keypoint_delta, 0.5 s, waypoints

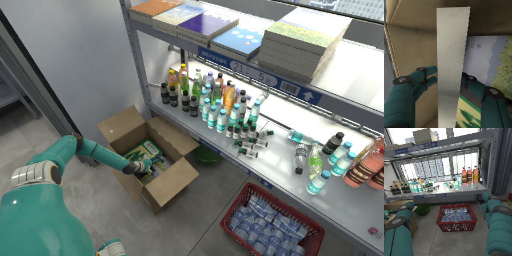R 44 709 -120, 57 7 82, 81 8 -58, 126, tips 0 -75 146, 12 74 147, -12 74 147. L -229 1103 693, 53 68 51, -51 73 -45, 41, tips 0 29 146, 12 -29 147, -12 -29 147. Base. Camera 1477, -1 74 67, 100 2 0

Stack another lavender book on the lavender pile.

R500500500 L504508503509486509492511493t500496500i500505499m500505499 B500500500
